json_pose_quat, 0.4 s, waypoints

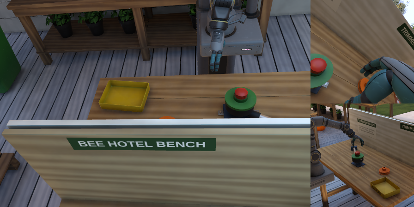R 463 -42 236, -1 0 -100, 96 -27 -1, 65, tips 13 0 105, 18 77 106, 3 79 105. Base. Camera 1263 -109 918, -65 -16 -74, -9 99 -13
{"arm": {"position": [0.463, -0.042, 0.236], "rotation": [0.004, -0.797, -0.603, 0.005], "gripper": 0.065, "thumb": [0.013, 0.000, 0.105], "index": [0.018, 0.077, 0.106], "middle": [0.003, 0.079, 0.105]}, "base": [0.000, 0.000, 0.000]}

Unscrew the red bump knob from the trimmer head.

{"arm": {"position": [0.480, -0.014, 0.215], "rotation": [0.000, -0.953, -0.303, -0.002], "gripper": 0.041, "thumb": [0.013, 0.019, 0.103], "index": [0.018, 0.064, 0.105], "middle": [0.003, 0.068, 0.105]}}
